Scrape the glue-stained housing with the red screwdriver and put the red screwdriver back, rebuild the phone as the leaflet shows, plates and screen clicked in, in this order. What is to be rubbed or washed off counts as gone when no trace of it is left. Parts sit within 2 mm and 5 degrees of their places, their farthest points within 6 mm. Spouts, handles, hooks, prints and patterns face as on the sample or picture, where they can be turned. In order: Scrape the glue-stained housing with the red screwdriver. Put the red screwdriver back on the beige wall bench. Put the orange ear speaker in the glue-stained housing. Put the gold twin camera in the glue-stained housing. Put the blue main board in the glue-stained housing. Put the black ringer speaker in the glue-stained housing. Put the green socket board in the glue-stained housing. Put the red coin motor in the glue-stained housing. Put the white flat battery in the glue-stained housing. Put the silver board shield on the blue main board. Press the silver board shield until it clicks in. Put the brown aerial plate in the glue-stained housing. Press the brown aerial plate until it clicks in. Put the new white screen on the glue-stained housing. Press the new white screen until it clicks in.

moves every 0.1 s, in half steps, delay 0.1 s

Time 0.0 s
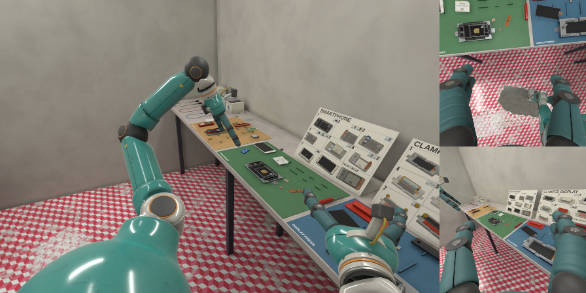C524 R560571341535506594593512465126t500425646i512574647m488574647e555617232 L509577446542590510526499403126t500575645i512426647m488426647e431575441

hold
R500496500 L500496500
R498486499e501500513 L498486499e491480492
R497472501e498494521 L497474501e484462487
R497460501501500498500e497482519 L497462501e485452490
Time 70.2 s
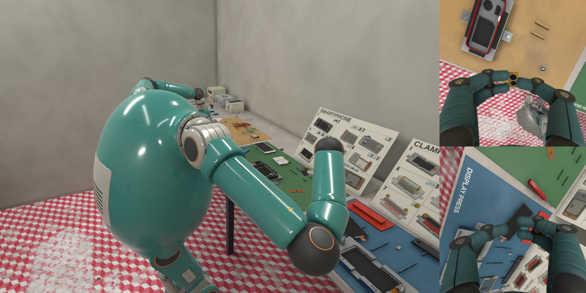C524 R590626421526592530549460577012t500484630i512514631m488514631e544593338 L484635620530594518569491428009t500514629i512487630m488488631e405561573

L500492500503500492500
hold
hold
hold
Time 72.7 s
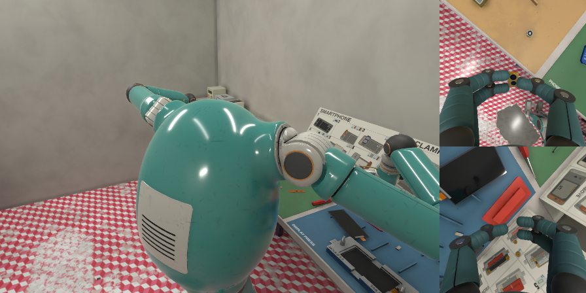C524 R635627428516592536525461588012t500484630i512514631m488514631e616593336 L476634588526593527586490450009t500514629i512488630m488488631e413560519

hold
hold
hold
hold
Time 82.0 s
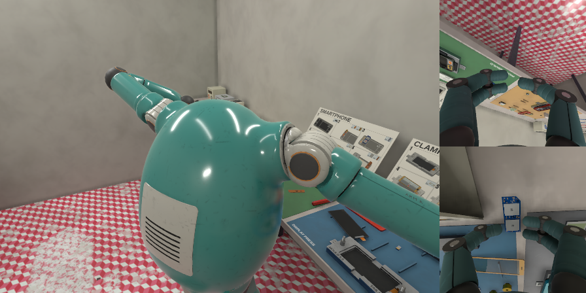C524 R691652344499600499540500408030t500475630i512523631m488523631e617594338 L481626543529592525417511555014t500516629i512485631m488485631e401541504

R502514502
hold
R500502500
hold
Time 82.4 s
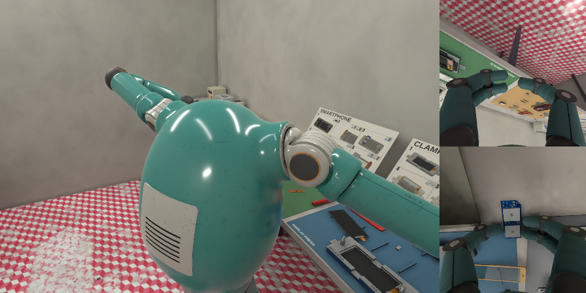C524 R692654344499600499539499408030t500475630i512523631m488523631e617595338 L481626543529592525417511555014t500516629i512485631m488485631e401541504

hold
Rt500506500i500495500m500495500
Rt500510500i500491500m500491500
Rt500503499i500498499m500498499
Rt500502498i500499498m500499498
Ri500499498
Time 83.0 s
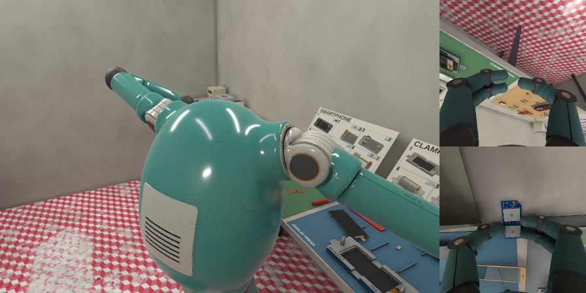C524 R692654344499600499539499408022t500480631i512519631m488519631e617595338 L481626543529592525417511555014t500516629i512485631m488485631e401541504

Rm500499499
hold
hold
R500490498
R497478496
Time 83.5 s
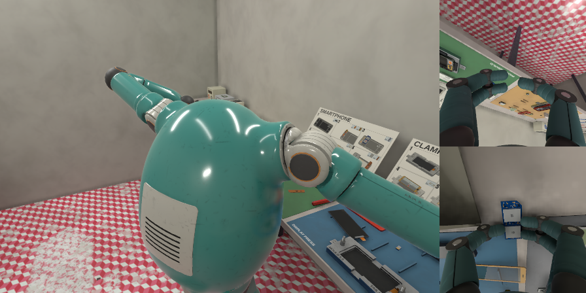C524 R692654344499600499539499408022t500480629i512519630m488519630e617594338 L481626543529592525417511555014t500516629i512485631m488485631e401541504

R489464486
R480456475502500498500
R471450485506500485500
R465448500511500472500
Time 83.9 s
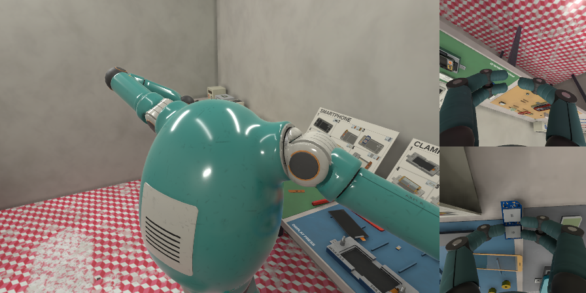C524 R689646341502600500540499408022t500480629i512519630m488519630e612593329 L481626543530592525417511555014t500516629i512485631m488485631e401541504

R467452512516500465500
R473456523516500463500
R482468523513500469500
R489478516509500480500
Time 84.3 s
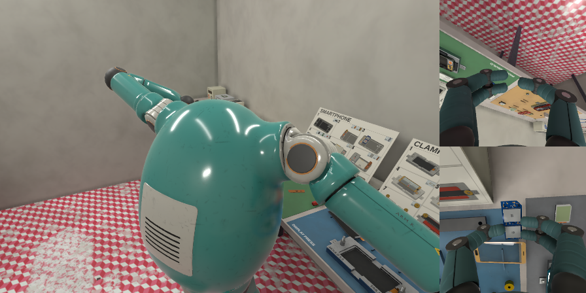C524 R683636345527596510540498408022t500480629i512519630m488519630e596600317 L481626543530592525417511555014t500516629i512485631m488485631e401541504

R495490509505500491500
hold
R500500502502500500500
hold
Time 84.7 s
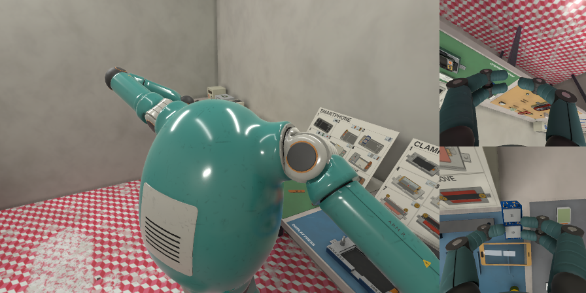C524 R682634346533593513539499408022t500480629i512519630m488519630e594602316 L481626543529592525417511555014t500516629i512485631m488485631e401541504

hold
B500501500
B501503500
B502505500
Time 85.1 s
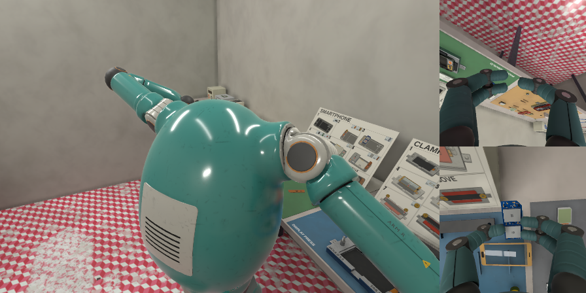C524 R682634347533593514539499408022t500480629i512519630m488519630e593602317 L481626543529592525417511555014t500516629i512485631m488485631e400541504

B503508500
B503510500
B504512500
B505515500
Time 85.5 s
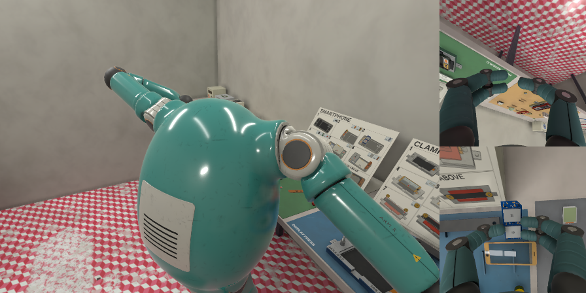C524 R679634350533593514539499408022t500480629i512519630m488519630e591602320 L478626547529592525417511555014t500516629i512485631m488485631e398541508

B506517500
B507519500
B508521500
B508523500
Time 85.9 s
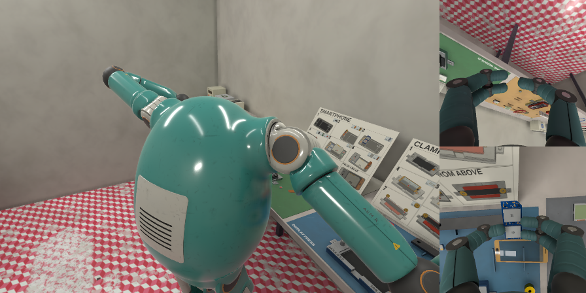C524 R674634358533593514539499408022t500480629i512519630m488519630e586602328 L474626554529592525417511555014t500516629i512485631m488485631e393541515

B509525500
B510528500
B510529500
B510530501
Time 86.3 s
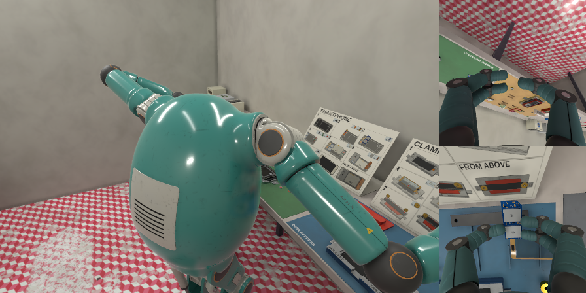C524 R667634368533593514539499408022t500480629i512519630m488519630e579602338 L467626565529592525417511555014t500516629i512485631m488485631e386541525

B511532501
B512533500
B513535500
B513536500
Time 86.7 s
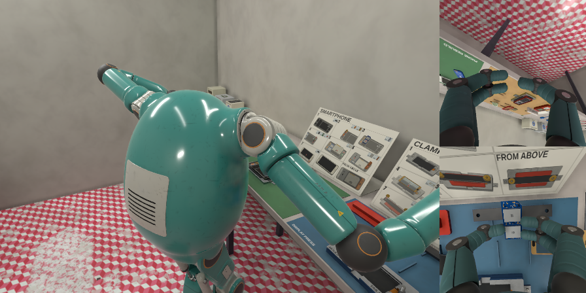C524 R658634383533593514539499408022t500480629i512519630m488519630e571602351 L457626579529592525417511555014t500516629i512485631m488485631e377541538

B513537500
B513538500
B513539500
B514539500
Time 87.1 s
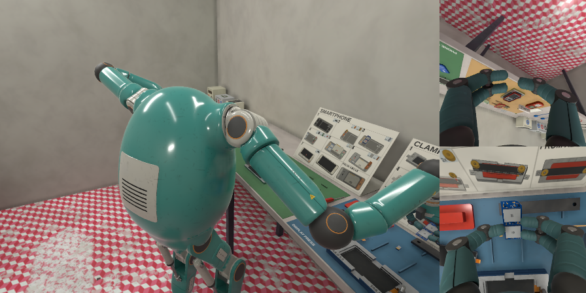C524 R649634395533593514539499408022t500480629i512519630m488519630e561602365 L448626591529592525417511555014t500516629i512485631m488485631e368541552

B514540500
B514540500
B514540500
B515541501
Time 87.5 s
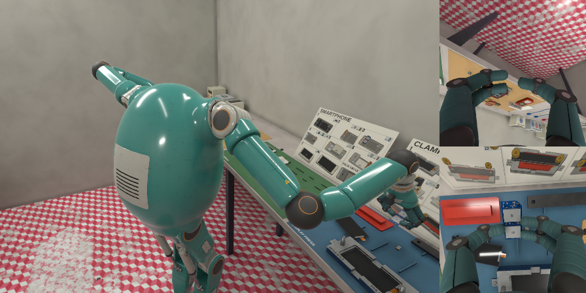C524 R639634410533593514539499408022t500480629i512519630m488519630e551602380 L438626607529592525417511555014t500516629i512485631m488485631e357541567

B515541501
B514540500
B514539500
B514538500
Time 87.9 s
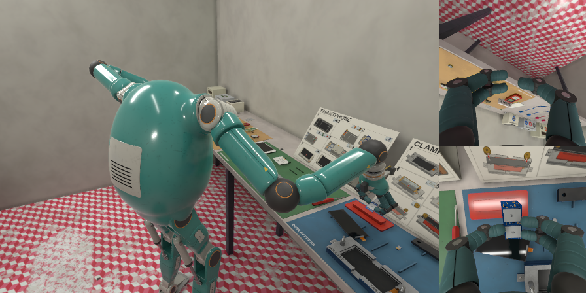C524 R627634428533593514540499408022t500480629i512519630m488519630e540602396 L426626624529592525417511555014t500516629i512485631m488485631e347541583

B514538500
B513538500
B513537500
B512536500
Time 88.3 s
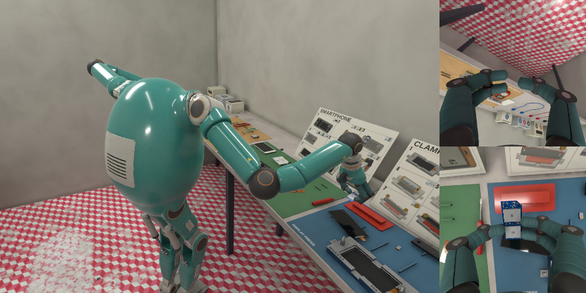C524 R619634441533593514540499408022t500480629i512519630m488519630e531602410 L417626637529592525417511555014t500516629i512485631m488485631e337541597

B512535500
B512533501
B511532501
B510530500
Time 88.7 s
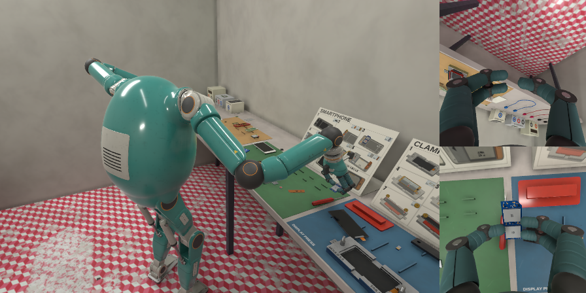C524 R610634454533593514540499408022t500480629i512519630m488519630e522602423 L408626649529592525417511555014t500516629i512485631m488485631e328541610

B510528500
B510526500
B509524500
B508523500
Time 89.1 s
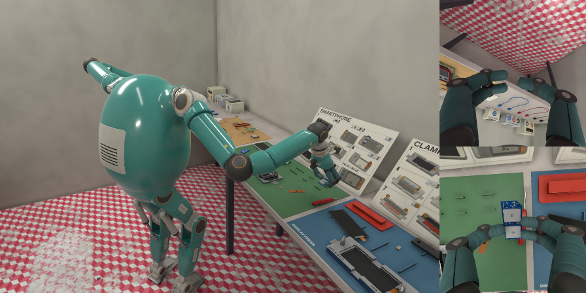C524 R603634464533593514540499408022t500480629i512519630m488519630e515602433 L402626660529592525417511555014t500516629i512485631m488485631e321541620

B507520500
B506518500
B505516500
B505514500
